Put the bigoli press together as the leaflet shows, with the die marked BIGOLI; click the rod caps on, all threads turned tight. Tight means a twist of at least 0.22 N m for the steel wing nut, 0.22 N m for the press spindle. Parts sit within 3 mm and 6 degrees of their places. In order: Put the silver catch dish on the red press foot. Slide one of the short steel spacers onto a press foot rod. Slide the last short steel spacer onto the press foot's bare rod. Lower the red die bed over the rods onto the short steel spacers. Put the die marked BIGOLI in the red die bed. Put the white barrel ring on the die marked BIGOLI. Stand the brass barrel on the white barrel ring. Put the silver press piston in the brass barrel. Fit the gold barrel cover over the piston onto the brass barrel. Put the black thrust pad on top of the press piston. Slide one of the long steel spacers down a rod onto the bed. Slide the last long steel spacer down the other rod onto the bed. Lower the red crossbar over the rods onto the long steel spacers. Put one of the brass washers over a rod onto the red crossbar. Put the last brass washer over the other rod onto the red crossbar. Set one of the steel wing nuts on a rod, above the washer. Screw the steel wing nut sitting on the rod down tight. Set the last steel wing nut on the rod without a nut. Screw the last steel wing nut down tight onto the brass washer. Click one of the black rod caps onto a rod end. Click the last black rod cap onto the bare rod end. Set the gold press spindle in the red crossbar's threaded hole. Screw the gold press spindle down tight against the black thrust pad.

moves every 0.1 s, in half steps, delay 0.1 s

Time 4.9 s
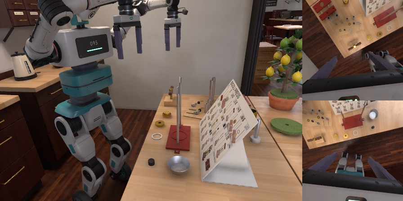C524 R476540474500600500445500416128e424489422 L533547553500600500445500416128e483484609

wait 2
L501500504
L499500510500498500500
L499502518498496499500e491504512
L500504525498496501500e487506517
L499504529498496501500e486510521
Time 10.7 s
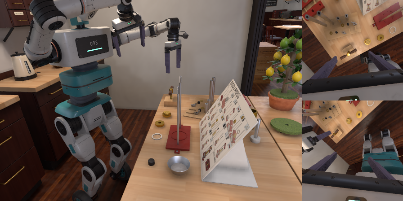C524 R474536500499585552412524460128e420492415 L532577537500600500445500416128e504521606

R521428561563560542500e479518470
R535416547567564551500e479520470
R548406529571564558500e479520472
R562404506574566565500e475522471
R575410481576566572500e473524468
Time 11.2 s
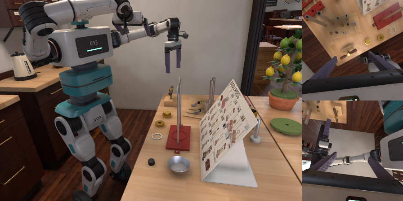C524 R482515514514544589403486522128e415496407 L532577537500600500445500416128e504521606

R589420451579566577500e471524468
R599438423582566582500e469524469
R601464399585566585500e468526471
R599492375589566586500e466524472
R590526354591566586500
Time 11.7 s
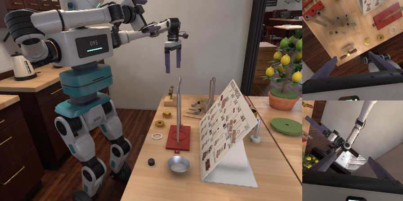C524 R506496499556501583466409525128e407501400 L532577537500600500445500416128e504521606

R577562342591566586500
R556594337590568584500e467526477
R531620335584570580500e466520481
R505640332578574574500e465516483
R483650324568578570500e466508487
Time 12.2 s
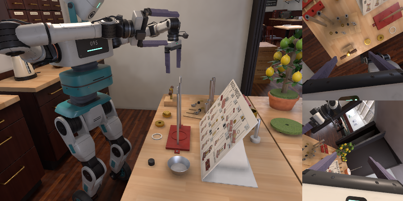C524 R524516456593513534532425441128e397508393 L532577537500600500445500416128e504521606

R458648315555580566500
R434640311539578562500
R410626317529572562500e472494495
R391608335523566560500e474488497
R378586360520558557500e477486500
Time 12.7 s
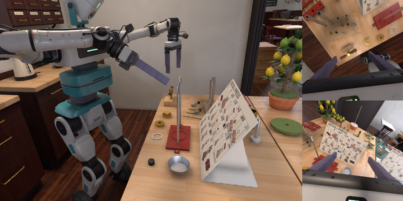C524 R510555407576563486500479402128e388510390 L532577537500600500445500416128e504521606

R372572390521550553500e477488500
R373554419523544547500e482492499
R378538445524536543500e484492500
R391528467525530540500e485494500
R406518479522524533500e489494501
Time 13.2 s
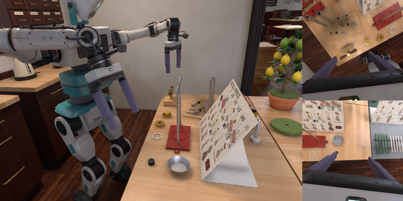C524 R475574380529593480462492408128e381508389 L532577537500600500445500416128e504521606

R420508489522520526500e489494501
R435502497519516522500e492496500
R448500501516512517500e494496500
R462500502511508513500
R475500502508504508500
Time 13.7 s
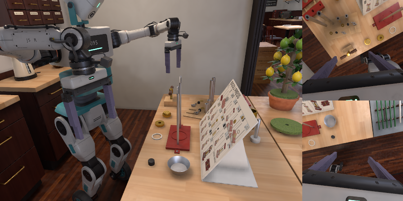C524 R455577378504600496447499415128e377507389 L532577537500600500445500416128e504521606

R487498501505502505500
hold
hold
R517514505495500495468
R537530510492498490500
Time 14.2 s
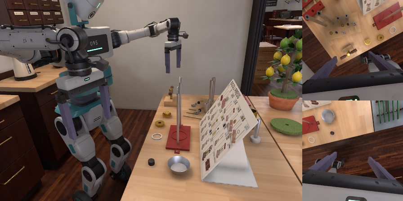C524 R451576378500600500445500416128e377507389 L532577537500600500445500416128e504521606

R559550518490494483500
R579564523486492476500
R590572526482492473500e531514500
R594572527483492471500
R594572529485490469500
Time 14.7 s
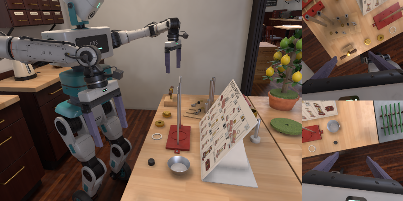C524 R468591383517598489449499414103e383511389 L532577537500600500445500416128e504521606

R594572529485490469500
R594572527483492469500
R596572529484492467500
R595572531486490467500
R591570530487490470500
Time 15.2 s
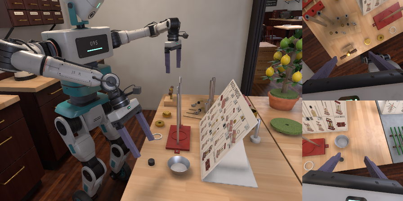C524 R494611391543587478456499410096e398521390 L532577537500600500445500416128e504521606

R584562528489492472500e550570522 Le500500500
R572552523490494475500e539568523
R552536516493496480500e523556516
R530522510495496486500
R515510504
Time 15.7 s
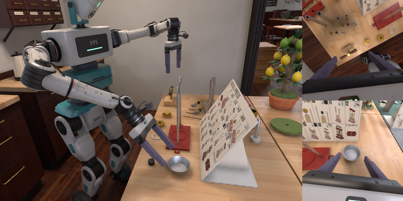C524 R514626398563573474462500407096e410538396 L532577537500600500445500416128e504521606

hold
hold
hold
R510512494
R521524489
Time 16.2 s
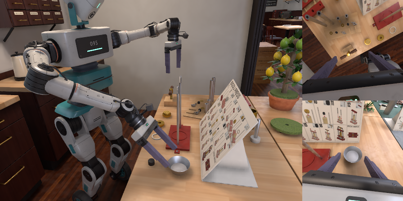C524 R516628398566571474463500407096e410540397 L532577537500600500445500416128e504521606

R528532487
R530532487
R523526490
R517516492
R507508496
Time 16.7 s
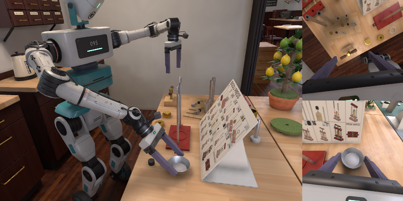C524 R523636395565571474463500407096e417546402 L532577537500600500445500416128e504521606

R502502499499500498500
hold
R500500500500500500478
hold
hold
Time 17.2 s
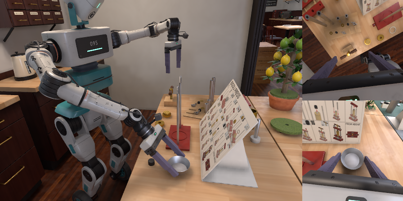C524 R524636395566571474463500407096e417547402 L532577537500600500445500416128e504521606

hold
hold
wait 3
R498482501
R496462509e495468488
R486454531500498500500
